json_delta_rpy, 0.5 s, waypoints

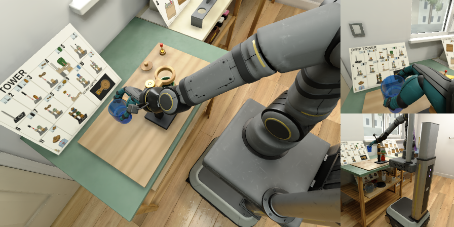R 451 241 990, 35 65 -67, 88 -48 -1, 52, tips 12 8 105, 18 71 105, 4 72 105. Base. Camera 137 320 1486, 33 -29 -90, -77 -64 -8

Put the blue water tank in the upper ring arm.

{"arm": {"position": {"x": 5.1, "y": -70.6, "z": 104.4}, "rotation": {"roll": 0.0, "pitch": 0.0, "yaw": 15.7}, "grip": 0.47, "thumb": {"thumb_x": 1.6, "thumb_y": 20.7, "thumb_z": -2.3}, "index": {"index_x": -0.4, "index_y": -13.7, "index_z": -1.0}, "middle": {"middle_x": 0.0, "middle_y": -6.8, "middle_z": -0.8}}, "base": {"forward": 0.0, "left": 0.2, "turn_left": 0.0}}
